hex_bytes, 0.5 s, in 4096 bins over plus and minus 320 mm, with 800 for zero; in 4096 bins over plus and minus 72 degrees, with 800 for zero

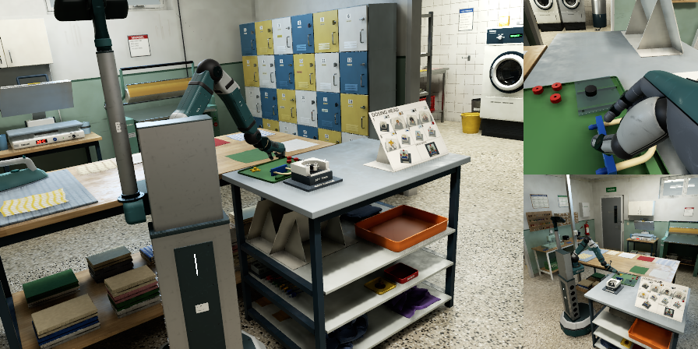R 25 533 2004, -7 75 65, 99 0 12, 12, tips 15 28 125, 15 66 126, 7 44 74. Base. Camera 624, -2 29 96, 100 8 0

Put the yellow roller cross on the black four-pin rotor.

8CF6599658B27CD738E04800800800800800800800800800800800800
